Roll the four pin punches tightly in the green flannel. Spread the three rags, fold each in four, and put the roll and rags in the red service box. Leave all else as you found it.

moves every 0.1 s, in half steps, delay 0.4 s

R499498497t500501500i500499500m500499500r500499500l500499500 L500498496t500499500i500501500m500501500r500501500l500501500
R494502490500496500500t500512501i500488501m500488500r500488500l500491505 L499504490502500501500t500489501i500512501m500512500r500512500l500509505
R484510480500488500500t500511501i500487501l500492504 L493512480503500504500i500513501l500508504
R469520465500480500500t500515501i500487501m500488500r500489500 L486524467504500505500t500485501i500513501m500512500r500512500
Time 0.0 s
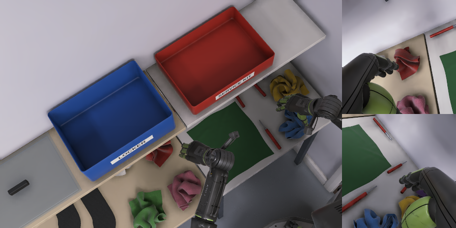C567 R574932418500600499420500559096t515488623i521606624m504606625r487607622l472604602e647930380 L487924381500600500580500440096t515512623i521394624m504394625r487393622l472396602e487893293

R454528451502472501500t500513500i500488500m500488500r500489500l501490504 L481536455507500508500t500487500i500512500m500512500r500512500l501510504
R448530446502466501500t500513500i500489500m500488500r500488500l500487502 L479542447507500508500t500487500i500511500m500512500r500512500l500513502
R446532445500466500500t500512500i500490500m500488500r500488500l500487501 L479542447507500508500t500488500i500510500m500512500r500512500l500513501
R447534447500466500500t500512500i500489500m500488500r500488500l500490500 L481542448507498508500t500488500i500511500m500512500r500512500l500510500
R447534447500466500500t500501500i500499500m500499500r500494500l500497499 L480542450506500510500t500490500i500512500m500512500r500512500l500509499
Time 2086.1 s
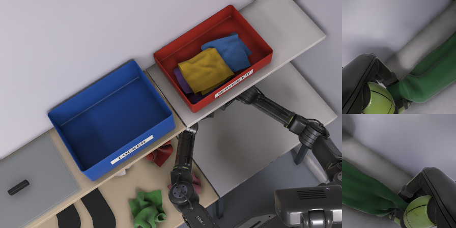C567 R509978462486599499444492582001t515534625i522550626m501550626r488547622l473549609e592933398 L470977439502600506539505408000t516469623i521453624m505454625r488453622l473416610e472910339

R503484499t503532488i495486494m502490495 L500484496
R503486499t503535485i496482492m502488494 L500486496
R503490499t504538483i498479490m503487493 L498488495
Rt505540480i497477489
R501494498t505542478i497477488m504487492
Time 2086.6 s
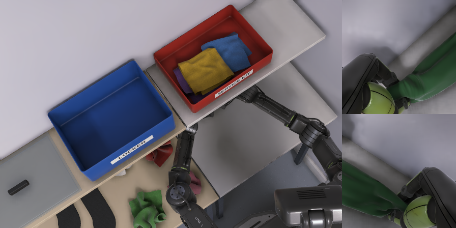C567 R509975462486599500444492582002t515533625i522550626m503551627r488547622l473549609e593932399 L469973438502600506539505408000t516469623i521453624m505454625r488453622l473416610e470909338

L499496497
hold
Rt505541479
hold
R502496497 L500494496
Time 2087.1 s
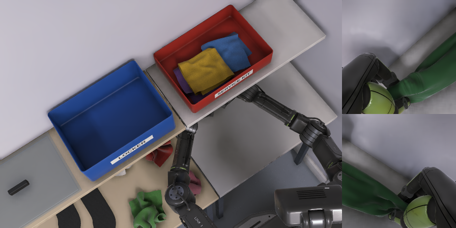C567 R509974462486599500444492582001t515534625i522550626m502550627r488547622l473549609e593932399 L469972438502600506539505408000t516468623i521453625m505454625r488453622l473416610e469908338

R503490495 L501490494
R504484493 L503484490
R505478491 L505478487
R508476491 L506476485
R508476486 L505476482
R510480483 L507480479
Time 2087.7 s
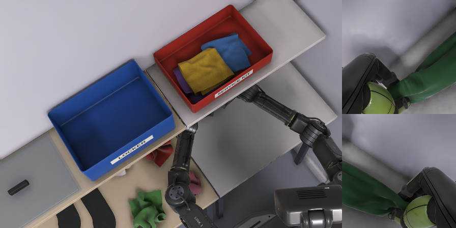C567 R509974462486599500444492582001t515535625i522551626m502551627r488547622l473549609e593932399 L470972438502600506539505408000t516468623i521453625m505454625r488453622l473416610e469908338

R511486481502500501500 L509484475502500501500
R511488476 L509488475
R512490475502500501500 L510490474
R512492475 L511490472502500501500
R513494473502500501500 L511492472e485498487
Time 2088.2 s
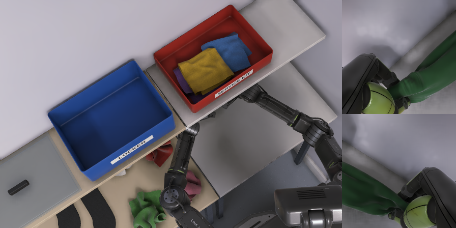C567 R511969459486599500444492582001t515535625i522551626m502551627r488547622l473549609e596932399 L471967435502600506539505408000t516468623i521453625m505454625r488453622l473416610e464907334

R512492475 L510494474502500501500e485492487
R509494480502498501500 L507492479e489494491
R508494486 L504494484e493500492
R505496491 L501496489500502500500
hold
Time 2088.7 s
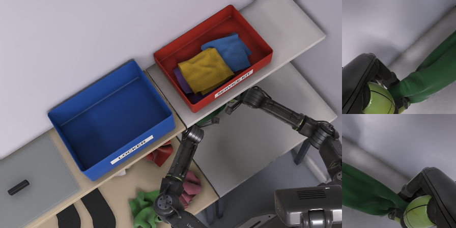C567 R513967454485599501444490582001t515535625i522551626m502551627r488547622l473549609e602935397 L474965429501600508539507408000t516468623i521453625m505454625r488453622l473416610e459907329

R501496498 L499496497
hold
B499500500
B490500500
B476500500
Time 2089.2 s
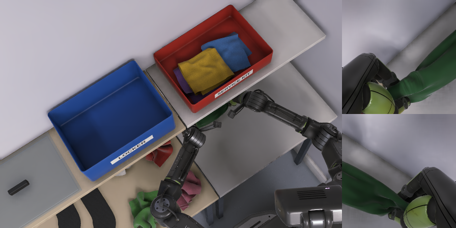C567 R515967450484599502444489582001t515535625i522551626m502551627r488547622l473549609e605936396 L476965425500600509539508408000t517468623i521453625m505454625r488453622l473416610e457906327

B465500500
B464500500
B473500500
hold
hold
hold
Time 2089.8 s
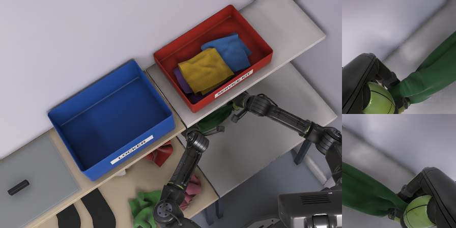C567 R519967443484599502444490582001t515535625i522551626m502551627r488547622l473549609e610937389 L480965419500600508539507408000t517468623i521453625m505454625r488453622l473416610e461906319

hold
hold
hold
hold
hold
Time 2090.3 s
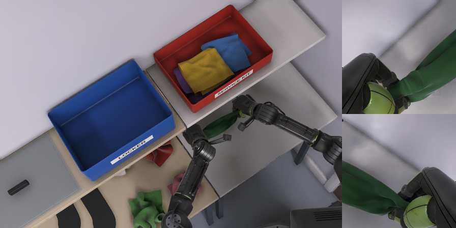C567 R523967438484599502444489582001t515535625i522551626m502551627r488547622l473549609e613936383 L484965413500600508539507408000t517468623i521453625m505454625r488453622l473416610e466906314

hold
hold
hold
L502494497
hold
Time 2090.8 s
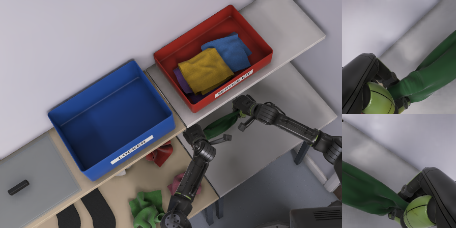C567 R524966437484599502444489582001t515535625i522551626m502551627r488547622l473549609e613936383 L484964412500600509539508408000t517468623i521453625m505454625r488453622l473416610e465906314

R503496495 L501496494
R503496490 L501496489
R504496484502500501500 L504496484502500501500
R507494479 L506494476
R510494474502500501500 L508494473502500501500
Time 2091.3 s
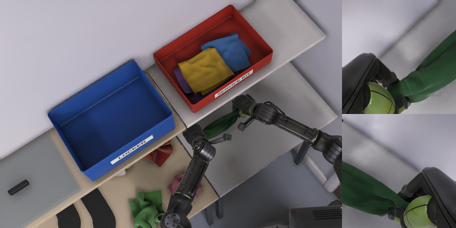C567 R524966437484599502444489582001t515535625i522551626m502551627r488547622l473549609e613936383 L484965412500600508539508408000t517468623i521453625m505454625r488453622l473416610e465906314

R511494472503500502500 L509494471502500501500
R509494471 L509496471502500501500
R508496473502498501500 L508496473502500501500
R509496475 L507496474502500501500
R507496479502500501500 L507494479
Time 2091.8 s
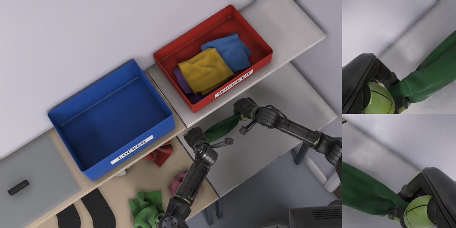C567 R525966433483598503444488582001t515535625i522551626m502551627r488547622l473549609e616938382 L486964408499600510539509408000t517468623i521453625m505454625r488453622l473416610e463907311

R505494487 L504494484
R504496493
hold
hold
L501496498
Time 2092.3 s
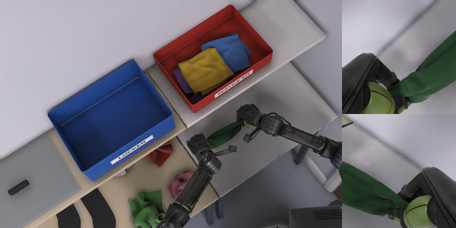C567 R527966426482598505443485581001t515535625i522551626m502551627r488547622l473549609e620941379 L488964402498599511539511408000t517468623i521453625m505454625r488453622l473416610e460908307

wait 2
R501492494 L501492494501500503500
R503488490503498499500 L503486490
R505482487 L503482486502500501500
R505478482502500501500 L505478482503500502500
R506476481503500502500 L505476480e491488492
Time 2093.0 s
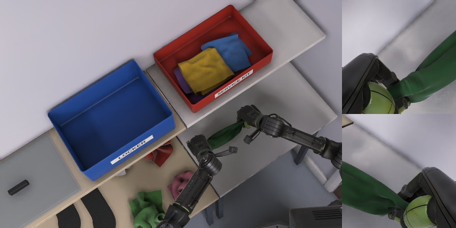C567 R527966426482598505443485581001t515535625i522551626m502551627r488547622l473549609e621941379 L488964401498599511539511408000t517468623i521453625m505454625r488453622l473416610e460908306

R505476482 L504476481502500501500e491486492
R507478483502498501500 L505476482502500501500e492490493
R507478483502498501500 L505478482503500502500e491492491
R505478482503500502500 L504478481
R505478482 L504476481502500501500
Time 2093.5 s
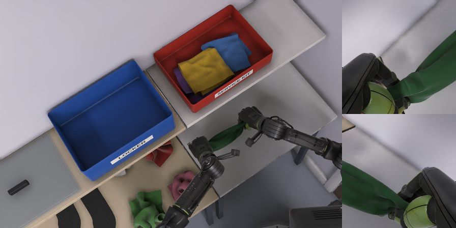C567 R528962423481598506443484581001t515535625i522551626m502551627r488547622l473549609e622941378 L489961398496599513539513409000t517468623i521453625m505454625r488453622l473416610e458907304

R506482485 L504480484502500501500
R504484489502498501500m503485492 L504486489
L501492494
L500494496
hold
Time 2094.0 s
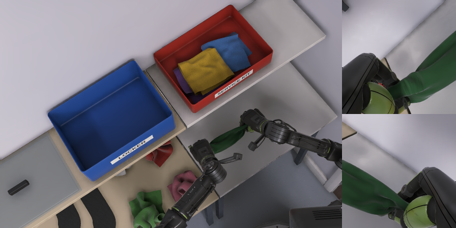C567 R530956418480598509443481580001t515535625i522551626m502551627r488547622l473549609e624941378 L491955393495599515539516409000t517468623i521453625m505454625r488453622l473416610e456904302

hold
hold
hold
hold
hold
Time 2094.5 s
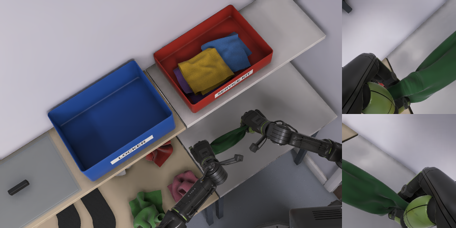C567 R530955417479597509442480579001t515535625i522551626m502551627r488547622l473549609e624941378 L491953392495599516539516409000t517468623i521453625m505454625r488453622l473416610e455904301

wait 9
R501492498 L501492498
R501482498e500482504 L501482498e499484502
R501466498e501466503 L499464497e500466500
R503452499e499456502 L499452497e500456500
R502450497e497456501 L499450497e500456500
R502456497e497458501 L500456496e500460500
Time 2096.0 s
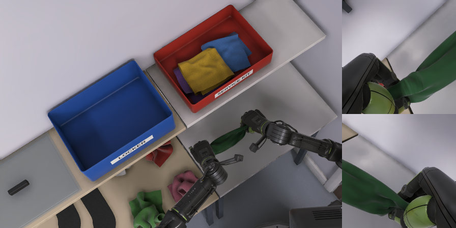C567 R530955417479597509442480579001t515535625i522551626m502551627r488547622l473549609e624941378 L491953392495599516539516409000t517468623i521453625m505454625r488453622l473416610e456904301

R501468498e500466500 L500470496e502468501
L501486498
hold
hold
L500494496
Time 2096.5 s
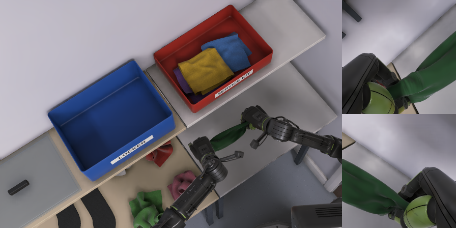C567 R530945417479597509442480579001t515535625i522551626m502551627r488547622l473549609e624930379 L491943392495599516539516409000t517468623i521453625m505454625r488453622l473416610e455893301

hold
hold
R503486495502500501500 L500484496502500501500
R504472493503500502500 L502472492503500502500
R506458490505498503500 L502458488507500504500
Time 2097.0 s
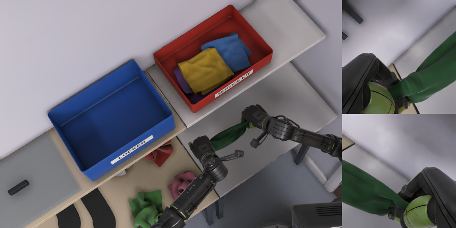C567 R530942417479597509442480579001t515535625i522551626m502551627r488547622l473549609e625928378 L491941392495599516539516409000t517468623i521453625m505454625r488453622l473416610e455891301

R505450487507498504500 L504450484509500505500
R506448485509498505500 L504444484509500505500
R506446485509498505500 L503446486507500504500
R506446485508498502500 L503446486506500506500e494474499
R505446487508498502500 L504446484506500506500e494472499
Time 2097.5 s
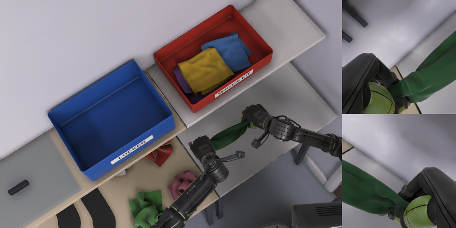C567 R530939416478597511442478579001t515535625i522551626m502551627r488547622l473549609e625927379 L491938391494598517538518410000t517468623i521453625m505454625r488453622l473416610e455890300

R505446487509498505500 L504446484507500504500e493474496
R506446485509498505500 L504446484509500505500
R506446485509498505500 L504444484509500505500
R506446485507498504500 L506446485507500504500
R505448487507498504500 L505446487507500504500
